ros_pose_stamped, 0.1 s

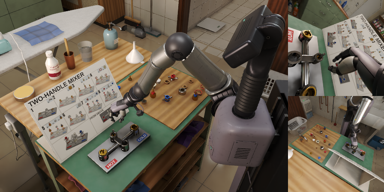R 500 -190 108, 8 1 -100, 99 9 8, 7, tips 13 25 105, 13 54 106, 5 37 62, -8 34 55. Base. Camera 302 625 1000, 7 -74 -67, -100 -9 -1
pose: {position: {x: 0.5003, y: -0.1899, z: 0.1076}, orientation: {x: 0.675, y: 0.737, z: 0.034, w: 0.026}}
gripper: {position: 0.0075}
thumb: {thumb_x: 0.0127, thumb_y: 0.0252, thumb_z: 0.1047}
index: {index_x: 0.0130, index_y: 0.0538, index_z: 0.1056}
middle: {middle_x: 0.0049, middle_y: 0.0367, middle_z: 0.0621}
ring: {ring_x: -0.0085, ring_y: 0.0337, ring_z: 0.0551}
base: {forward: 0.0000, left: 0.0000, turn_left: 0.000}

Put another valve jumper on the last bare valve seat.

pose: {position: {x: 0.4809, y: -0.2619, z: 0.1107}, orientation: {x: 0.700, y: 0.713, z: 0.029, w: 0.024}}
gripper: {position: 0.0080}
thumb: {thumb_x: 0.0128, thumb_y: 0.0256, thumb_z: 0.1048}
index: {index_x: 0.0125, index_y: 0.0539, index_z: 0.1056}
middle: {middle_x: 0.0049, middle_y: 0.0365, middle_z: 0.0622}
ring: {ring_x: -0.0084, ring_y: 0.0337, ring_z: 0.0552}
base: {forward: -0.0002, left: -0.0001, turn_left: 0.000}
